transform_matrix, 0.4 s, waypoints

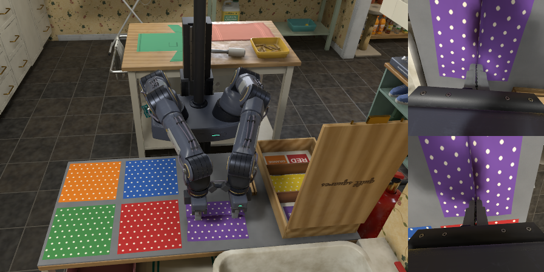R 671 -68 28, 0 0 -100, 100 -2 0, 2. L 673 56 27, 0 0 -100, -100 2 0, 2. Base. Camera 1397 -143 946, -78 10 -62, 11 99 2
right matrix: 0.015 1.000 0.000 0.671 1.000 -0.015 0.004 -0.068 0.004 0.000 -1.000 0.028; gripper: 0.002
left matrix: -0.018 -1.000 0.001 0.673 -1.000 0.018 -0.004 0.056 0.004 -0.001 -1.000 0.027; gripper: 0.002
base: 0.000 0.000 0.000

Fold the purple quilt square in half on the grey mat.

right matrix: 0.015 1.000 0.019 0.663 1.000 -0.015 0.000 -0.068 0.000 0.019 -1.000 0.064; gripper: 0.000
left matrix: -0.009 -1.000 0.025 0.664 -1.000 0.009 0.003 0.056 -0.003 -0.025 -1.000 0.063; gripper: 0.000
